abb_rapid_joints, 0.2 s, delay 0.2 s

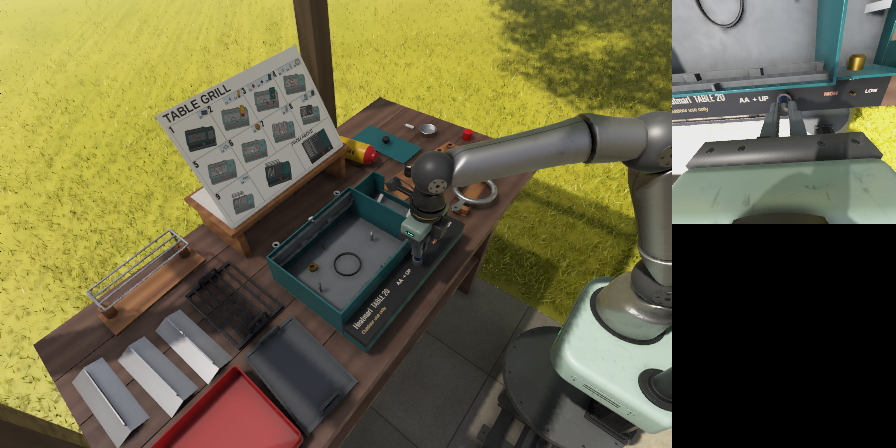R joints -16 24 27 80 -11 78 43, 481 314 120, 0 0 -100, 1 -100 0, 13. Torso joints 298. Base. Camera 259 778 775, 48 -46 -75, -74 -66 -7
MoveAbsJ [-16.5,24.4,27.1,79.9,-11.0,77.9,42.9], vmax, fine, tool0;
g_MoveTo 12.5;
Set_torso [297.7];
Set_base [0.0,0.0,0.0];

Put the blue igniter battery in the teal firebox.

MoveAbsJ [-16.4,24.6,26.9,81.3,-11.1,76.3,43.0], vmax, fine, tool0;
g_MoveTo 0.0;
Set_base [0.0,0.2,0.0];
